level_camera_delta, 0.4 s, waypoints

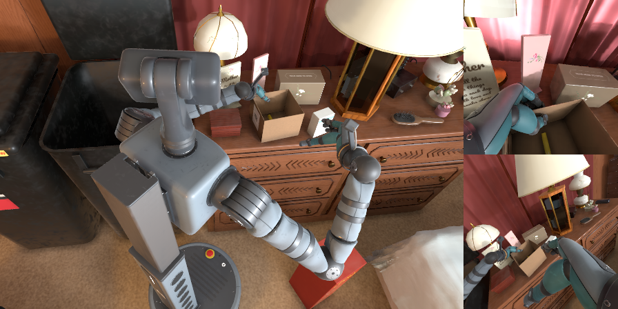R 257 602 579, -62 53 59, 69 -1 73, 96, tips 15 -12 123, 21 106 124, 4 106 125, -13 107 122, -28 104 102. L 171 806 973, 69 72 12, 27 -10 -96, 0, tips 15 -37 123, 21 -50 124, 4 -52 125, -12 -54 121, -28 -52 109. Camera 1696, 2 77 63, 100 -3 0

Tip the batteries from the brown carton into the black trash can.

R500500500500500500500 L500498499t505464480i498519489m501512494r501504498l501503499
